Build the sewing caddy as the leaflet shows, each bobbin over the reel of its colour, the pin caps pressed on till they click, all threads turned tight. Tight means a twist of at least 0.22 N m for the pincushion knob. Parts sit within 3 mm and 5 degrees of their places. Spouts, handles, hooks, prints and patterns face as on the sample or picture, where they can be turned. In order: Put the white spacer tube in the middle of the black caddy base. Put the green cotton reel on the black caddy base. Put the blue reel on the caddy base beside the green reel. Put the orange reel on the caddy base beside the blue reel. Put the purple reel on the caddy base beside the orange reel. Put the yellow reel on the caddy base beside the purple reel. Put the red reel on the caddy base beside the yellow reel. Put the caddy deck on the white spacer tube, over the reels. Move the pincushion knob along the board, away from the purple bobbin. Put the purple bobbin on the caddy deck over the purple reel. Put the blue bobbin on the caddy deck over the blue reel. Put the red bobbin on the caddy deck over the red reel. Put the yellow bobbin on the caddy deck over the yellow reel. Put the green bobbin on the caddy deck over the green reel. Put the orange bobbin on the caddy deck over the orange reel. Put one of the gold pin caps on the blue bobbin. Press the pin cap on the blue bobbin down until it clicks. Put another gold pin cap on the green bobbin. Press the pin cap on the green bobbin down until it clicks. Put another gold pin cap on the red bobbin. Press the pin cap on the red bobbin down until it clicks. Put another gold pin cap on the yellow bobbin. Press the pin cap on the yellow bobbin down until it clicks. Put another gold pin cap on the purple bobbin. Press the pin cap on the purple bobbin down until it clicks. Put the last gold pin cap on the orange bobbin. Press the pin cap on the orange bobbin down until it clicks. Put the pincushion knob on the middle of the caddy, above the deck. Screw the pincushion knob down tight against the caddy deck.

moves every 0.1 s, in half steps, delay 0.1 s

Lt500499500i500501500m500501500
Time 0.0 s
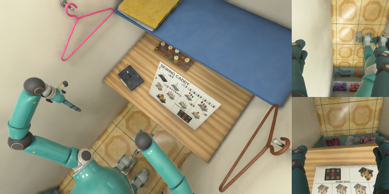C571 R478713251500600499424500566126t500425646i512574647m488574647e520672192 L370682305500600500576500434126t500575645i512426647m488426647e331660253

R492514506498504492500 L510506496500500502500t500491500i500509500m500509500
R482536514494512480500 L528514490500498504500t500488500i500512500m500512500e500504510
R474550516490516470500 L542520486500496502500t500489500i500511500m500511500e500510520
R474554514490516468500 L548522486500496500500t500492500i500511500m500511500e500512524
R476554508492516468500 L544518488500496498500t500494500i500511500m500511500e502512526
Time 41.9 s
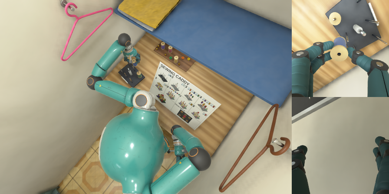C571 R521739209505501400535594503126t500425646i512574647m488574647e535674233 L446726388501600501400501491022t500519645i512480646m488480646e399691335

L482506497499500502500
L496504499
hold
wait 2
L502504501498500499500
L502508501
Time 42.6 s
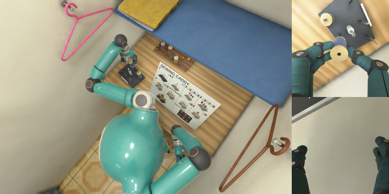C571 R521739209505501400535594503126t500425646i512574647m488574647e535674233 L442727387500600500400500492022t500519645i512480646m488480646e398691331

L500510500e500514500
L500508500
L500508500
L500508500501500498500
L500508500
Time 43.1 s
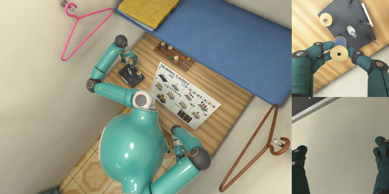C571 R521739209505501400535594503126t500425646i512574647m488574647e535674233 L442729387500600499400500492022t500519645i512480646m488480646e398693332

L500506500
hold
hold
L500500500
hold
L500518500
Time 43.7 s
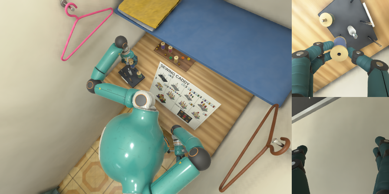C571 R521739209505501400535594503126t500425646i512574647m488574647e535674233 L442730387501600500400501492022t500519645i512480646m488480646e398694331

L500552500
L502572501
L502570501
L501556498
L501542498
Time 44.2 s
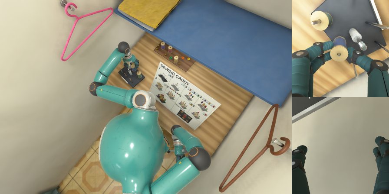C571 R521739209505501400535594503126t500425646i512574647m488574647e535674233 L442745387501600500400501491022t500519645i512480646m488480646e398702329

L500528500e503522495
Le504514501
hold
hold
Lt500493497i500506498m500505498
L500498500t500497499i500502499m500502499
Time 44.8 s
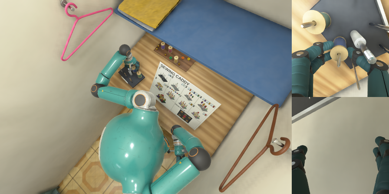C571 R521739209505501400535594503126t500425646i512574647m488574647e535674233 L442750387501600500400501492022t500519645i512480646m488480646e399706328

Lt500501500i500499500m500499500
L500496500t500502500i500498500m500498500
L500496500t500503500i500497500m500497500
L500492500t500504500i500496500m500496500
L502472501t500510500i500490500m500490500
